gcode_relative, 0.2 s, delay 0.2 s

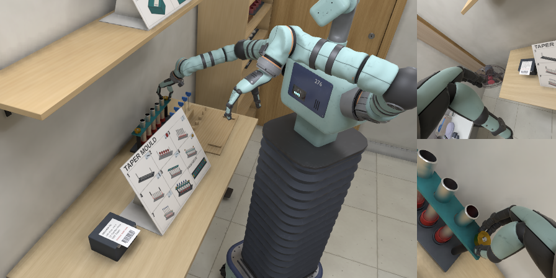R 309 -671 125, 0 1 -100, 75 -66 -1, 20, tips 10 22 104, 21 54 104, 6 57 104. L 439 114 551, 0 0 -100, -100 0 0, 81, tips 13 10 103, 18 -89 104, 3 -90 105. Base. Camera 949 743 1067, -43 -67 -61, -86 51 5

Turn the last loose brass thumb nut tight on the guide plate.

T1 G91 G1 X0.3 Y-0.3 Z-0.8 A0.2 B0.0 C-0.3 S6.0
T1 M100 (thumb) -4.8 -19.6 11.0
T1 M100 (index) 1.8 9.4 4.0
T1 M100 (middle) 0.7 8.9 4.6
